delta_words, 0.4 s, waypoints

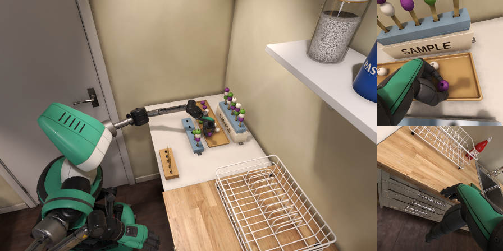R -172 896 354, 0 100 0, 100 0 8, 96, tips 15 -12 123, 21 106 124, 4 106 125, -13 107 122, -28 104 102. L 129 991 1022, 10 93 -34, -81 -12 -58, 13, tips 15 -26 125, 15 -64 125, 7 -44 69, -10 -40 61, -21 -39 56. Base. Camera 988, 0 67 74, 100 0 0

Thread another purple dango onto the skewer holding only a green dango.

R right 0 L left 22 up 70 near 4 cw 1 close 13t500495499i501506499m500500500r500499500l500499499 B500500500
